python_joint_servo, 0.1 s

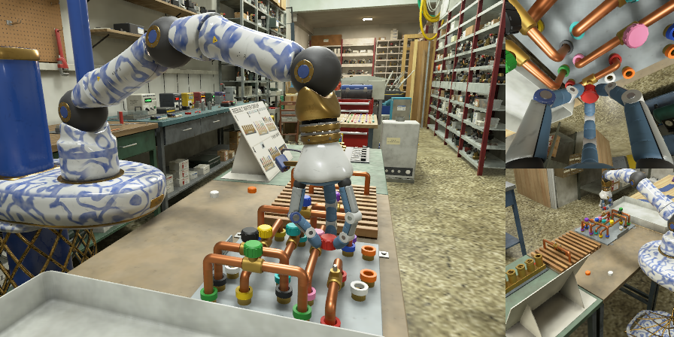R joints 12 59 -12 49 8 64 -47, 691 -200 98, 13 -9 -99, 89 46 7, 21, tips 0 -18 146, 15 9 146, -17 9 146. Torso joints 591. Base. Camera 738 -719 338, -30 92 -24, 95 31 -1
arm.servo_j([0.204, 1.028, -0.206, 0.860, 0.144, 1.119, -0.821])
arm.gripper.move(0.021)
arm.move_thumb(0.000, -0.018, 0.146)
arm.move_index(0.015, 0.009, 0.146)
arm.move_middle(-0.017, 0.009, 0.146)
torso.move(0.591)
base.move(0.000, 0.000, 0.000)

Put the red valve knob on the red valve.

arm.servo_j([0.231, 1.114, -0.190, 0.706, 0.140, 1.175, -0.868])
arm.gripper.move(0.006)
arm.move_thumb(0.000, -0.005, 0.139)
arm.move_index(-0.003, -0.001, 0.136)
arm.move_middle(0.000, 0.000, 0.136)
